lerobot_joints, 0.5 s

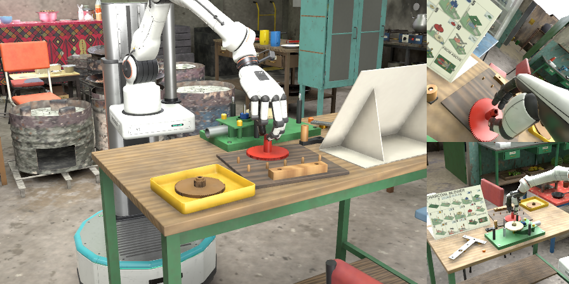R joints -18 27 90 -21 32 11, 738 218 54, -1 -1 -100, 99 14 -1, 32, tips 21 40 176, 34 92 178, 9 93 178, -14 57 94, -30 56 85. Torso joints 405. Base. Camera 1936 -417 440, -89 34 -29, 36 93 -1
{"j1.pos": -17.9, "j2.pos": 26.9, "j3.pos": 90.0, "j4.pos": -21.2, "j5.pos": 32.1, "j6.pos": 11.3, "grip.pos": 23, "thumb_x.pos": 21.1, "thumb_y.pos": 39.8, "thumb_z.pos": 176.5, "index_x.pos": 33.9, "index_y.pos": 92.2, "index_z.pos": 178.2, "middle_x.pos": 8.9, "middle_y.pos": 93.0, "middle_z.pos": 177.8, "ring_x.pos": -13.9, "ring_y.pos": 57.2, "ring_z.pos": 93.6, "little_x.pos": -30.3, "little_y.pos": 55.6, "little_z.pos": 84.8, "t1.pos": 405.1, "forward.pos": 0.0, "left.pos": 0.0, "turn_left.pos": 0.0}

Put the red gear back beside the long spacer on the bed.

{"j1.pos": -18.0, "j2.pos": 28.3, "j3.pos": 91.5, "j4.pos": -21.7, "j5.pos": 28.6, "j6.pos": 13.8, "grip.pos": 11, "thumb_x.pos": 21.3, "thumb_y.pos": 47.3, "thumb_z.pos": 176.5, "index_x.pos": 34.0, "index_y.pos": 80.8, "index_z.pos": 178.2, "middle_x.pos": 8.9, "middle_y.pos": 83.4, "middle_z.pos": 177.8, "ring_x.pos": -13.9, "ring_y.pos": 57.3, "ring_z.pos": 93.4, "little_x.pos": -30.1, "little_y.pos": 55.6, "little_z.pos": 85.0, "t1.pos": 405.2, "forward.pos": 0.1, "left.pos": 0.0, "turn_left.pos": 0.0}
